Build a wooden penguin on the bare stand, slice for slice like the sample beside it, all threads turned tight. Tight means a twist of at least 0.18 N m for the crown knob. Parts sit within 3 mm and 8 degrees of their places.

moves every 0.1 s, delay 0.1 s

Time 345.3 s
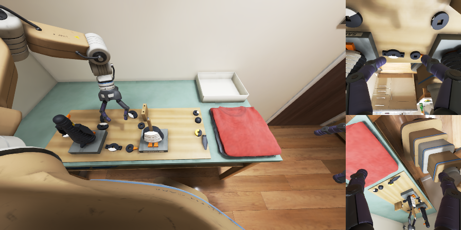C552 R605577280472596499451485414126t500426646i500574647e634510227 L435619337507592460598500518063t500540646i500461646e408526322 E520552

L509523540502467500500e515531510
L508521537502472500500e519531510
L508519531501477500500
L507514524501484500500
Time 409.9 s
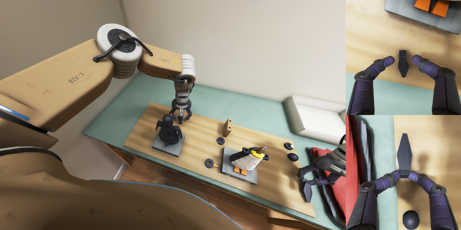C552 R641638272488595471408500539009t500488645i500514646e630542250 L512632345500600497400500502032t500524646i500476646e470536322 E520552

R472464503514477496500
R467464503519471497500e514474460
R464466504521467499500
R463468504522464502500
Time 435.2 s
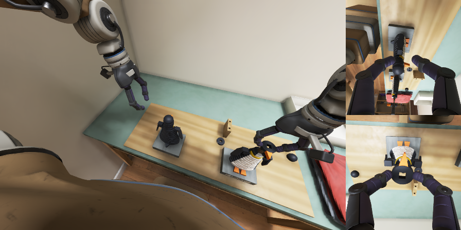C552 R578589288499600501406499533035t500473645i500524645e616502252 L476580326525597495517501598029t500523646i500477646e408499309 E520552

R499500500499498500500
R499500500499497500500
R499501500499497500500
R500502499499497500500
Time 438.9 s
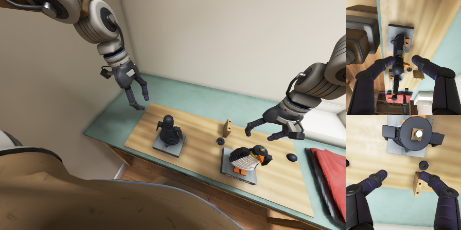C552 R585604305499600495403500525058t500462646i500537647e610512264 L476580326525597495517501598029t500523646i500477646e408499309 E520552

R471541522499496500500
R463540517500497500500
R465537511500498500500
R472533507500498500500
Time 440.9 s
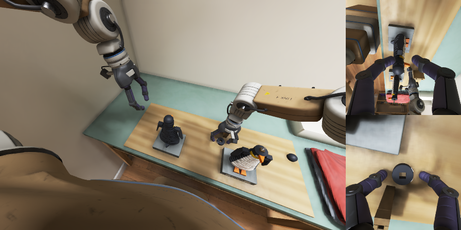C552 R566644318498600491401499517057t500462646i500537647e586543281 L476580326525597495517501598029t500523646i500477646e408499309 E520552

hold
Rt500512500i500488500
hold
Rt500512500i500488500
Rt500505500i500494499
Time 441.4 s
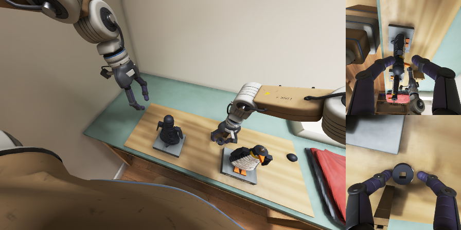C552 R566644318497600492401499517043t500472646i500532647e586543281 L476580326525597495517501598029t500523646i500477646e408499309 E520552

Rt500503500i500494499
hold
Rt500505499i500490498
Rt500518493i500471490
Rt500529486i500456478
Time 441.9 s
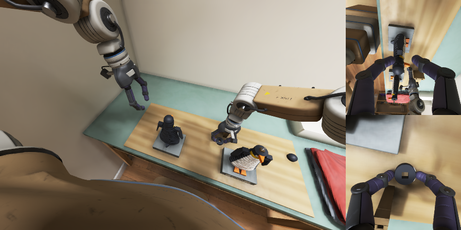C552 R566644318498600492401499517037t500476646i500530647e586543281 L477580326525597495517501598029t500523646i500477646e408499309 E520552

Rt500532484i500453475
R500494498t500532484
R501484497
R502473496500495500500
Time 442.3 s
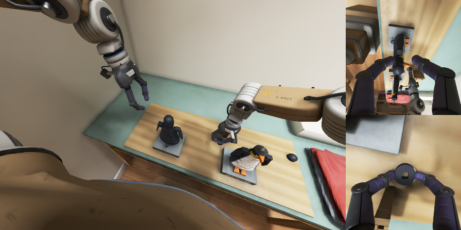C552 R566643318498600491402500517033t500478645i500528646e586543281 L476580326525597495517501598029t500523646i500477646e408499309 E520552

R502463493500488500500
R503455490500480500500
R504451487500475500500
R505449486499471500500
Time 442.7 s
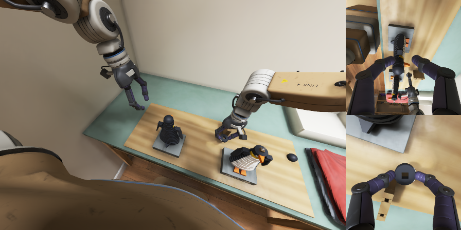C552 R567629316500600492400500501033t500478645i500528646e590531279 L476580326525597495517501598029t500523646i500477646e408499309 E520552

R505449485499468500500
R505450485499466500500
R506450484499466500500
R507452482499466500500
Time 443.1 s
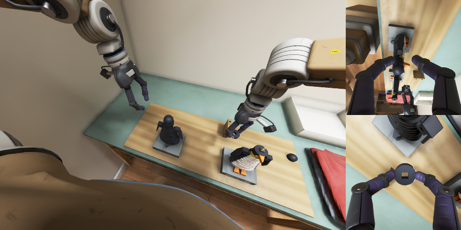C552 R569608311503600493410500457033t500478645i500528646e594513273 L476580326525597495517501598029t500523646i500477646e408499309 E520552

R508454478499467500500
R510459473499469500500
R512470468499472500500
R513484466499477500500
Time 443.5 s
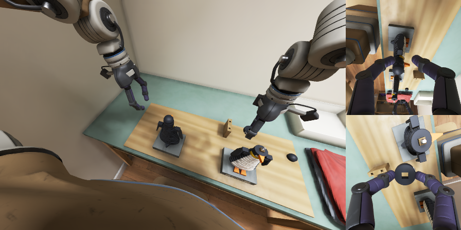C552 R572589302506600496440500420033t500478645i500528646e597498263 L476580326525597495517501598029t500523646i500477646e408499309 E520552

R512496467499482500500
R509504474499488500500
R506509484499493500500
R503508492499497500500
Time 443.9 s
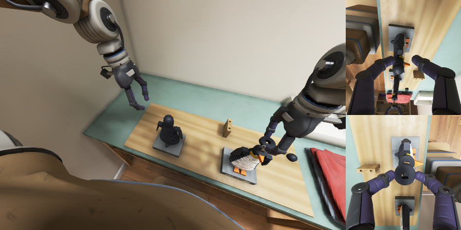C552 R577586291508600497463500407033t500478645i500528646e605494254 L476580326525597495517501598029t500523646i500477646e408499309 E520552

hold
hold
hold
R500501500499501500500
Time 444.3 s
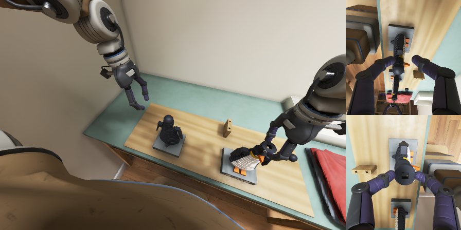C552 R578588288508600497467499406033t500478645i500528646e606495253 L476580326525597495517501598029t500523646i500477646e408499309 E520552

R500502501499502500500
R501503501500503500500
R501503500
R500504499500501500500
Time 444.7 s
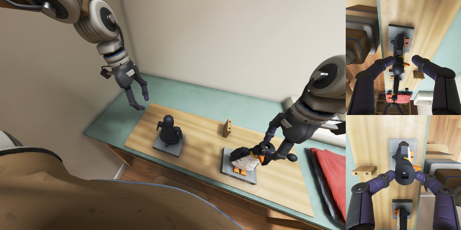C552 R578590289508600496464499407033t500478645i500528646e606496255 L476580326525597495517501598029t500523646i500477646e408499309 E520552

R500506499e497502504
R500508499
R500508499
R500507498
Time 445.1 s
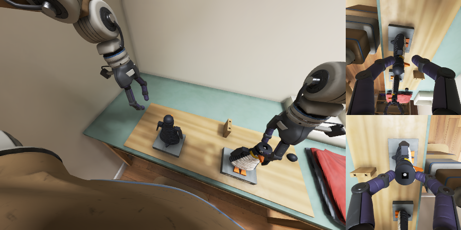C552 R578593289508600495463498407033t500478645i500528646e605496256 L476580326525597495517501598029t500523646i500477646e408499309 E520552

R500506498
R500503498501501500500
R500500499500502500500
R500499499500505500500
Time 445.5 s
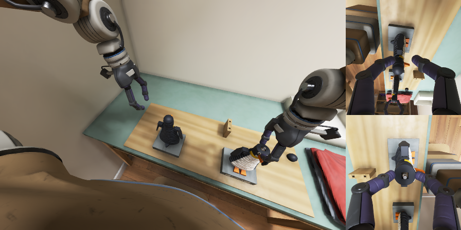C552 R578595289508600496463499407033t500478645i500527646e606498257 L476580326525597495517501598029t500523646i500477646e408499309 E520552

R500499499500507500500
hold
R500499498
hold
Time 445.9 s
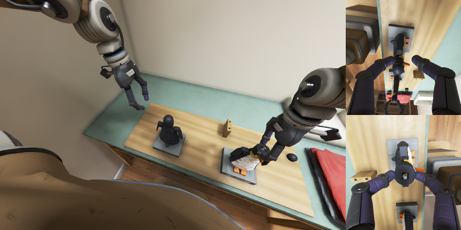C552 R578595289507600495457499410033t500478645i500528646e606498257 L476580326525597495517501598029t500523646i500477646e408499309 E520552

hold
Rt500517494i500474491
Rt500501500i500499500
Rt500498500i500502500
Rt500496500i500504500
R500499499t500490500i500508500
Rt500488500i500508500
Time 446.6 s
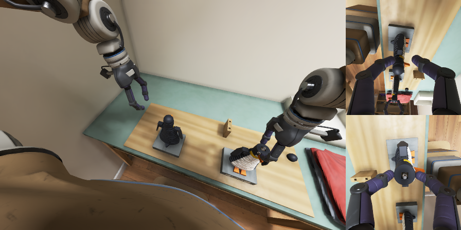C552 R578595289507600495457499410039t500475645i500530646e606498257 L476580326525597495517501598029t500523646i500477646e408499309 E520552

Rt500492500i500503500
hold
Rt500500501
hold
hold
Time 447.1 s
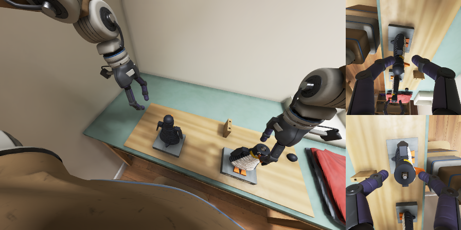C552 R578595289507600495457499410054t500465646i500535646e606498257 L476580326525597495517501598029t500523646i500477646e408499309 E520552

hold
R500494499
R501485499
R508483500500501500500
R519489502500502500500
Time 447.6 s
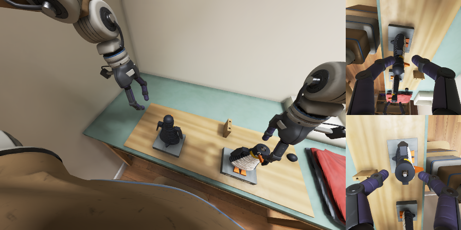C552 R578591289508600495456499410054t500465646i500535646e606497256 L476580326525597495517501598029t500523646i500477646e408499309 E520552

R533502504501504501500
R545516505501506501500e527519494
R552526505501508501500e530528495
R553531504502509501500e531534494
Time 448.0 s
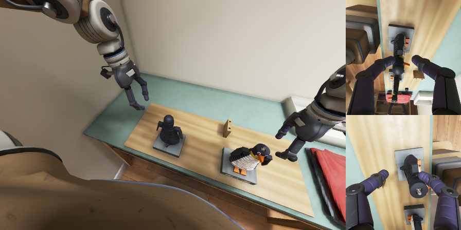C552 R594595292505600495450498413054t500465646i500535646e614500253 L476580326525597495517501598029t500523646i500477646e408499309 E520552

R553533503502510501500e528534493
R554534504502511501500e524534494
R554533504503511500500e520535495
R553532504503511500500e518536494
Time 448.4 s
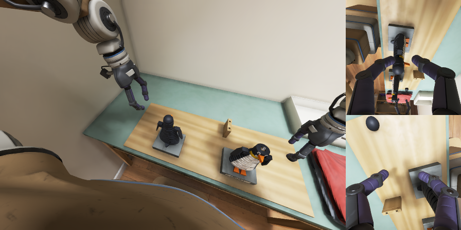C552 R616609294502600496438498422053t500465646i500535646e625514249 L476580326525597495517501598029t500523646i500477646e407499309 E520552

R552533504503510500500e512536499
R551534504502509500500e508536502
R545533504502508500500e503534507
R535530503502506499500e499531509
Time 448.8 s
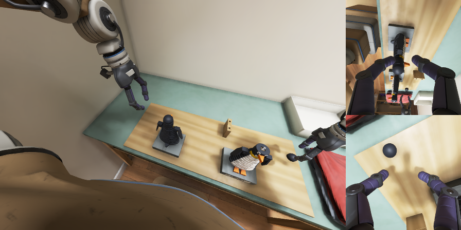C552 R638624296500600498427498432053t500465646i500535646e631529248 L476580326525597495517501598029t500523646i500477646e407499309 E520552

R523526502502504499500e497525509
R511520501e497517508
R504511501501501499500
R500505500
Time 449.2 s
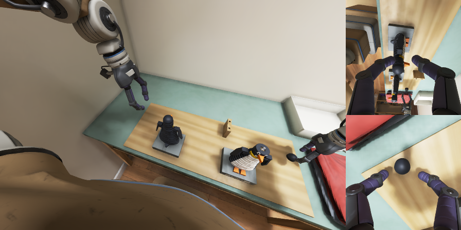C552 R647635297499600499424499435053t500465646i500535646e630539251 L476580326525597495517501598029t500523646i500477646e407499309 E520552

hold
hold
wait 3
R498498500
hold
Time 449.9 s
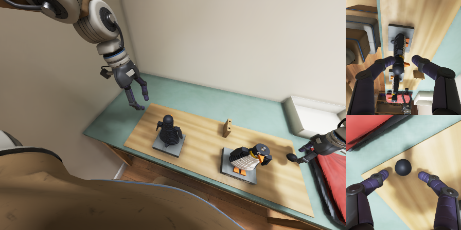C552 R647635298500600500424500436053t500465646i500535646e630540251 L476580326525597495517501598029t500523646i500477646e407499309 E520552

R498498499
hold
hold
R499506499
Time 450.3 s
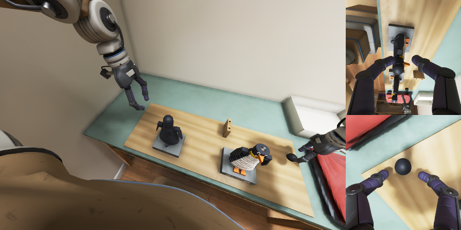C552 R647635298500600500423500436053t500465646i500535646e630540252 L476580326525597495517501598029t500523646i500477646e407499309 E520552

R499513499500499501500
R499516498
R499514499500500500500
R499510499
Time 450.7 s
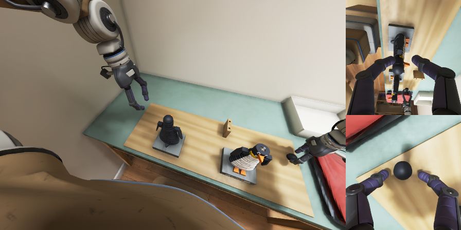C552 R647641298499600499424499435053t500465646i500535646e629543253 L476580326525597495517501598029t500523646i500477646e407499309 E520552

R499507498
hold
hold
hold
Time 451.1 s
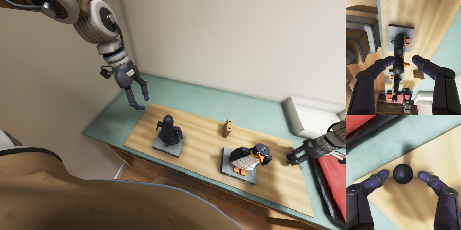C552 R647644298499600500424499435053t500465646i500535646e628546254 L476580326525597495517501598029t500523646i500477646e407499309 E520552

Rt500506500i500495501
Rt500512500i500489501
Rt500512500i500488500
R499500499t500506498i500490498
Rt500518493i500468489
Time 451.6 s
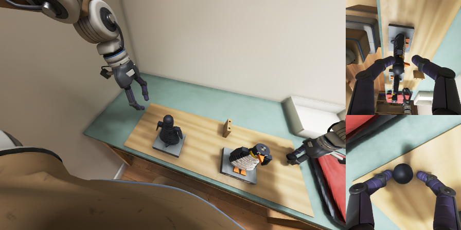C552 R647644298499600499424499435040t500474646i500531647e629546254 L476580326525597495517501598029t500523646i500477646e408499309 E520552

Rt500529486i500455477
R499497499t500533484i500454475 L501499498
R497489498500499500500 L508499494500500499500
R495479498500497500500i500456476 L517499490500501498500
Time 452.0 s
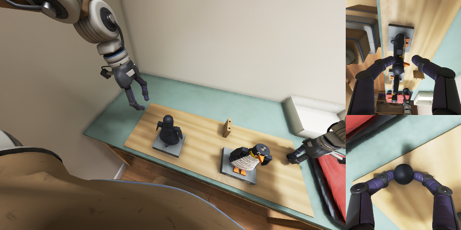C552 R647644298499600499424499435030t500477645i500524645e628546254 L476580326525597495517501598029t500523646i500477646e408499309 E520552

R489470496500488500500 L528498484500502497500
R481466495500477500500 L537499480500502497500
R476465494499468500500e506478491 L545501476499502496500
R472465493499462500500 L549503473499502495500
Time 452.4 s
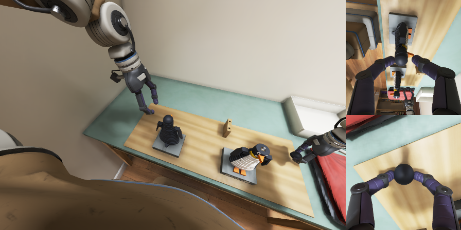C552 R642633297500600500436500423030t500477645i500524645e631537249 L488580320527596494519500598029t500523646i500477646e415498312 E520552

R472468493499460501500 L550508473499502494500e541501510
R472469494499459501500 L550513473499503493500e543505510
R473471494499459500500 L547520475498503493500e543513512
R473472494499458500500 L544526477498503493500e542520513
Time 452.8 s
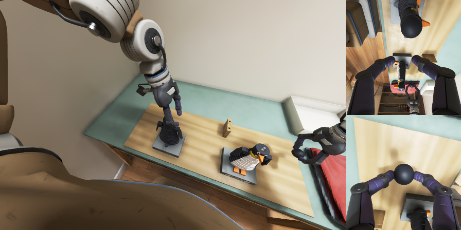C552 R632621295500600500481500402030t500477645i500524645e632528245 L507583310532594492522500597029t500523646i500477646e433498316 E520552

R473473494499459501500e493477500 L542530478499503492500e541525512
R474473495499459501500 L540534479499503492500e541530510
R475473495499459500500 L538536480499503493500
R474474494499459500500 L537538481499503493500
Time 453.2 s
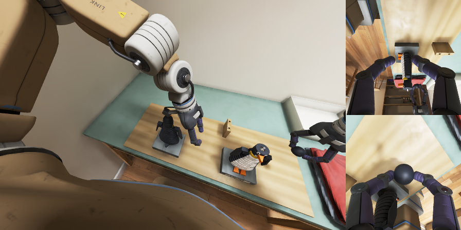C552 R620608292501600499549499413030t500477645i500524645e630518244 L529597300541590488528501596029t500523646i500477646e452508321 E520552

R473473494500458501500 L536542482499503494500
R474474495500459501500 L533542484499502494500
R473474495499459500500 L531542486499502495500
R471474494499459500500 L528542488500501496500e528539492
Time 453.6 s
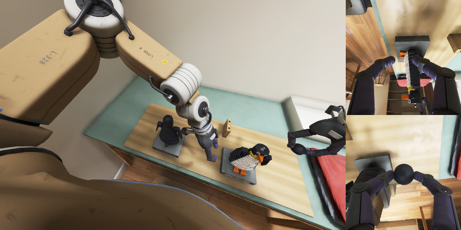C552 R610598290501600500590499457030t500477645i500524645e628511242 L545614292547587483532501595029t500523646i500477646e468524322 E520552

R468475493499459501500e486480501 L523538491500501497500e524534490
R466477493499459501500 L518531493
R463482493500462500500 L512521496e510525494
R461488492500464500500 L507515498e504523497
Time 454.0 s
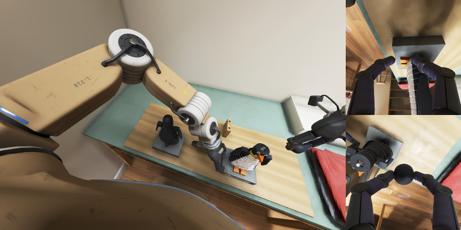C552 R597588288502600500599498516030t500477645i500524645e622502242 L556630288550585481534501594029t500523646i500477646e478539318 E520552

R465496493499471501500 L505510499
R470502494499477501500 L504508498
R480507496500486501500 L502505498
R488509497500492501500 L500504499e499509500
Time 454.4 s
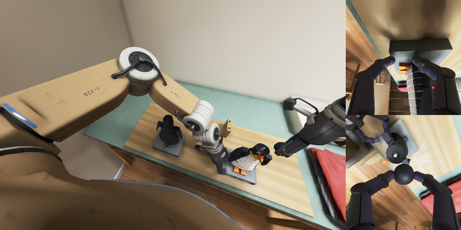C552 R583586285502600501582498557030t500477645i500524645e617498246 L559636287550585482534500594029t500523646i500477646e480546317 E520552

R494506498 Le497508501
L498502500
hold
Lt500501501
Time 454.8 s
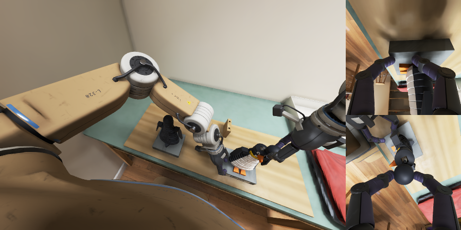C552 R580589284501600501578499563030t500477645i500524645e616500248 L559637287550584482534500594029t500523646i500477646e480548317 E520552

R499498500 Li500499501
R497499502
R496500505
R494500506
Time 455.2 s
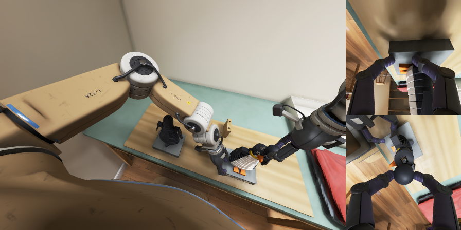C552 R580589285501600501578499563030t500477645i500524645e616500249 L559637287551584482534500594029t500523646i500477646e480548317 E520552

R494500507
R494500506
R495501504
R497501502
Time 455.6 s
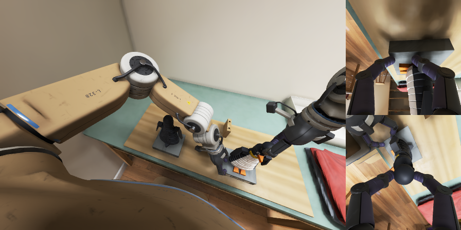C552 R578590288501600500578499563030t500477645i500524645e614500252 L559637287551584482534500594029t500523646i500477647e480548317 E520552

R498501501 Lt500502501
R498501500
R498501499
R499502499
